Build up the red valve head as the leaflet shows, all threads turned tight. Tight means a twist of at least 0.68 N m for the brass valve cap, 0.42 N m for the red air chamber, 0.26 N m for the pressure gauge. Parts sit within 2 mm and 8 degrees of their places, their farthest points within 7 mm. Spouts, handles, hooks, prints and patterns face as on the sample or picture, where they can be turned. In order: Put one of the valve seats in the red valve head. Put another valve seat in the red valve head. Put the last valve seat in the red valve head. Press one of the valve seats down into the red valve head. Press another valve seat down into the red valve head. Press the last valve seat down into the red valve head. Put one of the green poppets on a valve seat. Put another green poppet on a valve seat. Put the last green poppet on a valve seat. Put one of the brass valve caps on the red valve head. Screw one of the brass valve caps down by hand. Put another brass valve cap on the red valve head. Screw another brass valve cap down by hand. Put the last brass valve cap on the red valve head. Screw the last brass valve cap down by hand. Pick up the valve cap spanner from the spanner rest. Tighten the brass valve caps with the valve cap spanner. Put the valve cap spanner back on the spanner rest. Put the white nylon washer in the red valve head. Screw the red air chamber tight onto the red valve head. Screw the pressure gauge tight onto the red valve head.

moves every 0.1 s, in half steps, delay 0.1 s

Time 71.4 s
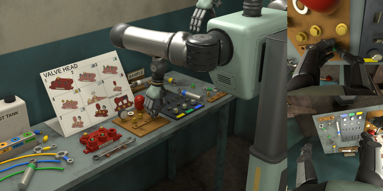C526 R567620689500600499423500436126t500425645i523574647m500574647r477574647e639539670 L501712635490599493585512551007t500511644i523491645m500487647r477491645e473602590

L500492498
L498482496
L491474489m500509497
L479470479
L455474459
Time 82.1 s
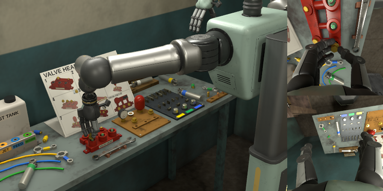C526 R566620689500600499423500436126t500425645i523574647m500574647r477574647e639539671 L436701575497600506558507419013t500514645i523491645m500483647r477491645e458605506

L504496500500500500500
hold
L502498500
L502504502
L502512504
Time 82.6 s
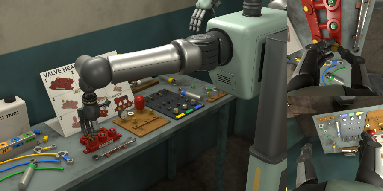C526 R566620689500600500423500436126t500425645i523574647m500574647r477574647e639539671 L436702575497600506558507419013t500514645i523491645m500483647r477491645e458605506

L502514502
L502510500
L502504500
hold
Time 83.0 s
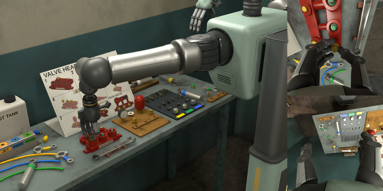C526 R566620689500600500423500436126t500425645i523574647m500574647r477574647e639539671 L436704576496600506558507419013t500515645i523491645m500484647r477491645e458606507

hold
L502504500
L502504500500508500500t500492497i500501499m500511496r500502500
L502504498500546500500t500490496i500502499m500512496r500503500
L500504498500586500500t500489496
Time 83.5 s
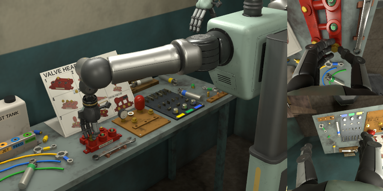C526 R566620689500600499423500436126t500425645i523574647m500574647r477574647e639539671 L436704576497600507552507415013t500515645i523492645m500484647r477491645e458606506

L498504498500604500500e495494510
L498504498498608500500
L498504500498610500500
L498504500500610500500
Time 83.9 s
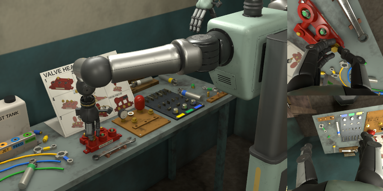C526 R566620689500600499423500436126t500425645i523574647m500574647r477574647e639540671 L436704576502600507479508402013t500514645i523493645m500484647r477493645e457605508

L498504502500610500500
L500504502500610500500e490494529
L500504504500612502500
L500504504500610502500
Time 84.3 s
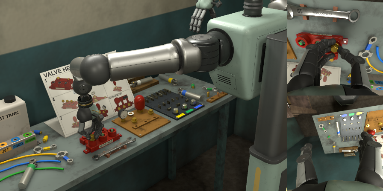C526 R566620689500600500423500436126t500425645i523574647m500574647r477574647e639540671 L435704576507600505415509448013t500514645i523493645m500483647r477493645e456604512

L502504504500610500500
L502504504500610500500e492492531
L504504504500612502500
L504504504500612502500
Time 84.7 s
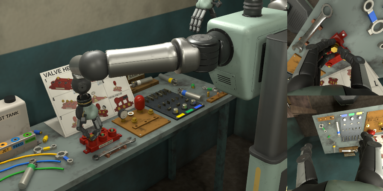C526 R566620689500600499423500436126t500425645i523574647m500574647r477574647e639540671 L435704576508600498407508536013t500513644i523493645m500483647r477493645e455602517

L504504504500610502500e496486524
L506502504500608502500
L506502502500608502500
L506502502500610500500
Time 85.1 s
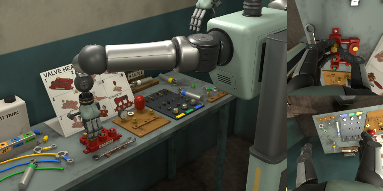C526 R566620689500600500423500436126t500425645i523574647m500574647r477574647e639540671 L435704577504600494452507588013t500513644i523493645m500483647r477493645e454599520

L506502500500610500500
L506502500500604500500t500493498i500501500m500510497
L504502498500564500500t500498499m500504499
L502500498502526500500t500501500i500499500m500499500
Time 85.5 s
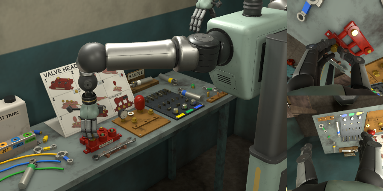C526 R566620689500600499423500436126t500425645i523574647m500574647r477574647e639539671 L436704577499600493525507597013t500513645i523493645m500482647r477493645e454598521

Lr500499500
Lt500501500i500498500m500499500r500498500
Lt500501500i500498500m500499500
Lt500503500i500496500m500497500r500496500
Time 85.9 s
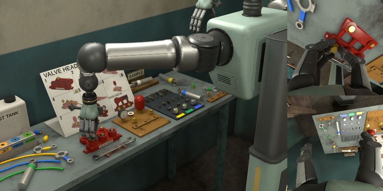C526 R566620689500600499423500436126t500425645i523574647m500574647r477574647e639539671 L436704577499600494529506595017t500515645i523491644m500480647r477492645e454598520

Lt500508500i500491501m500494499r500491501
L502500498500484500500t500509500i500491501m500496499r500490501
L502498500500442500500t500508500i500492502m500499500r500491502e499502510
L500498500502408500500t500503500i500495501m500502500
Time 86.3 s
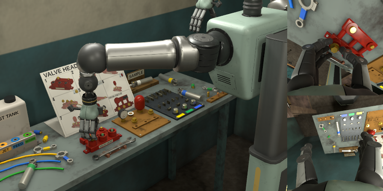C526 R566620689500600499423500436126t500425645i523574647m500574647r477574647e639540671 L436705577500600494511506599028t500522645i523483646m500476647r477483646e454599520

L500498498502396500500t500499500i500497501m500503500
Re492500501 L502498496502394500500e500506496
L502498498502394502500t500499500r500499500
L500498498500392502500m500501500
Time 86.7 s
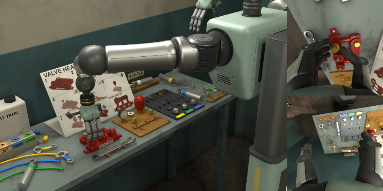C526 R566620689500600499423500436126t500425645i523574647m500574647r477574647e639539671 L435704577504600497437505578025t500522645i523480646m500479647r477480647e455600518

L502498496500394502500
L502498498502394502500
L502498498502394502500e501504488
L504498496500392502500
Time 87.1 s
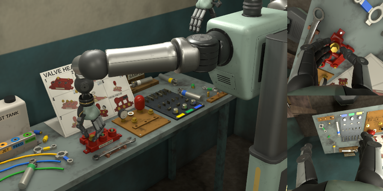C526 R566620689500600499423500436126t500425645i523574647m500574647r477574647e639539671 L435705576505600500401505510025t500522645i523480646m500479647r477480647e455603514

L504498498500392502500
L504498498500394500500
L504498500498394500500
L504498500498394502500
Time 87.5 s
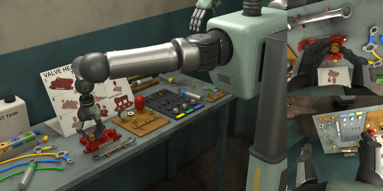C526 R566620689500600499423500436126t500425645i523574647m500574647r477574647e639539671 L435704576503600502431503428025t500522645i523480646m500479647r477480647e456604512

L504498500498394502500e500500500
L506498498498394500500
L504496502498394500500
L504498502498394500500t500498500i500502500m500503500r500503500
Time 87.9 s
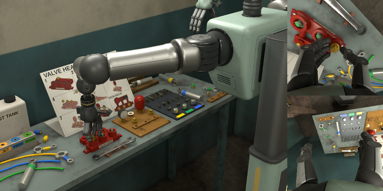C526 R566620689500600499423500436126t500425645i523574647m500574647r477574647e639540671 L436704576501600501503501400025t500522645i523480646m500479647r477480647e456605512

L504500500498396500500t500496500i500505500m500505500r500505500
L504498500498408500500t500496500m500505500r500505500e498500506
L504498500500450500500t500496500i500505500m500501500r500505500
Lt500496500i500505500r500505500
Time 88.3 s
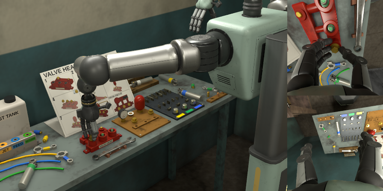C526 R566620689500600499423500436126t500425645i523574647m500574647r477574647e639540670 L436704576501600501552500414019t500519645i523485647m500482647r477485647e456606512

Lt500499500i500501500m500503499r500501500
L502498498500516500500t500496498i500501499m500506498r500501499
L500498498500558500500
L500500498500592500500t500495498i500502499m500507498r500502499
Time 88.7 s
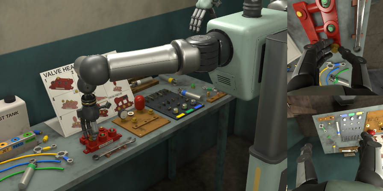C526 R566620689500600499423500436126t500425645i523574647m500574647r477574647e639540670 L436704576501600501536500407016t500517644i523487646m500482647r477487646e456606512

L500500500500604502500t500496499
L500498500500608502500m500506499e498492506
L500498500500608500500t500495499
L500500500500608500500i500501500m500506499r500501500
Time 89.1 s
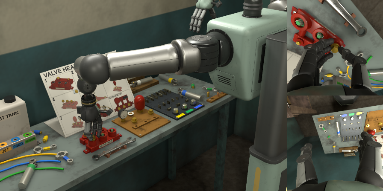C526 R566620689500600499423500436126t500425645i523574647m500574647r477574647e639540670 L436704576501600501458501409016t500517644i523489645m500483647r477488646e456604512

L500500502500606500500t500493498m500507498r500502500
L500500502500606500500e499490510
L500500502500608500500
L500500504500608502500
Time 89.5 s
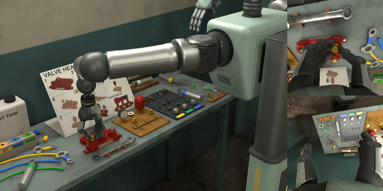C526 R566620689500600500423500436126t500425645i523574647m500574647r477574647e639540671 L435704576502600500406502466015t500516644i523489645m500483647r477490646e456603513

L502500504500606502500t500493497i500502499m500509497r500501499
L502500504500608500500
L502500504500608500500t500491496i500503499m500510497r500502499e497490510
L504498504500608500500
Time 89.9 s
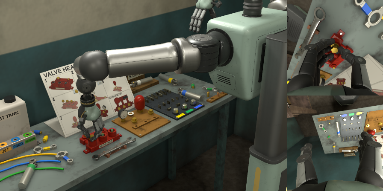C526 R566620689500600499423500436126t500425645i523574647m500574647r477574647e639540671 L435705576501600500410501543015t500515644i523491645m500483647r477491645e455602514

L504498504502608502500t500490496m500511497r500502499
L506500504502608500500
L506500502500606500500
L506500502500606500500e496490506
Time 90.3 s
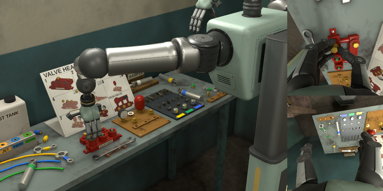C526 R566620689500600500423500436126t500425645i523574647m500574647r477574647e639540671 L435705577501600500477500597014t500515644i523492644m500483647r477493644e455601515

L506500502502608500500
L506498500502592500500t500494498m500506499
L506498500502552500500t500499500m500501500
L504498498t500501500i500499500m500500499r500499500
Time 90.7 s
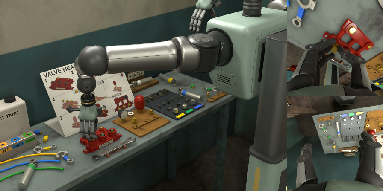C526 R566620689500600499423500436126t500425645i523574647m500574647r477574647e639540671 L436704577501600500530499596015t500515644i523492644m500482647r477493644e455599515

Lt500501500m500499500
Lt500501499i500498500r500498500
Lt500501500i500498500m500499500r500498500
Lt500504499i500495500m500496499r500495500
Lt500504499i500496500
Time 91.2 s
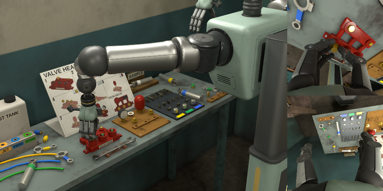C526 R566620689500600499423500436126t500425645i523574647m500574647r477574647e639539671 L436704577501600501529499596020t500518644i523490644m500480647r477490644e455599515

Lt500504500m500497500
Li500494501m500500501r500494501
L504496502t500501501i500494502m500502500r500494502
Lt500501501i500494502r500494502
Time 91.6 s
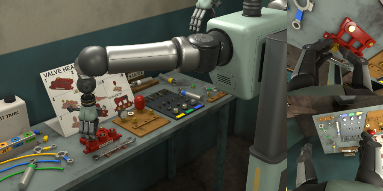C526 R566620689500600499423500436126t500425645i523574647m500574647r477574647e639539671 L436704577501600501529499596025t500521644i523484645m500478647r477484645e455599515

L502498500r500496502
Lm500501500
L502498500500498502500
L502498500500464502500i500499500r500499500
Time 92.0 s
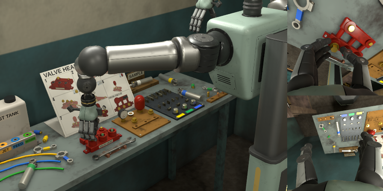C526 R566620689500600499423500436126t500425645i523574647m500574647r477574647e639539671 L436704577501600501529499596025t500522645i523481646m500479646r477481646e455599515

L502498500500420500500
L502498500500396500500e498502504
L502498500500390500500
L502498500500388500500
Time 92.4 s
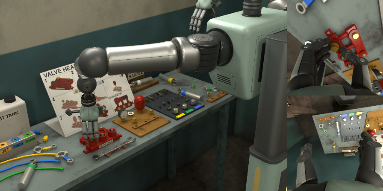C526 R566620689500600500423500436126t500425645i523574647m500574647r477574647e639539671 L436704577501600501470500595024t500522645i523480646m500480647r477480646e455600514

L502498498500392500500
L502498500500388500500
L502498500500388500500e498502504
L504498498500388500500
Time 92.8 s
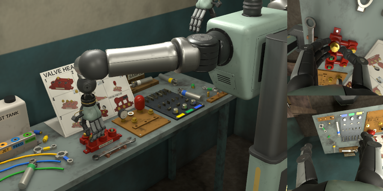C526 R566620689500600499423500436126t500425645i523574647m500574647r477574647e639540671 L435705577501600500406501533024t500522645i523480646m500480647r477480646e455602514

L504498500500392500500
L504500498500390500500
L502498500500388500500
L502498498500388500500e496502506
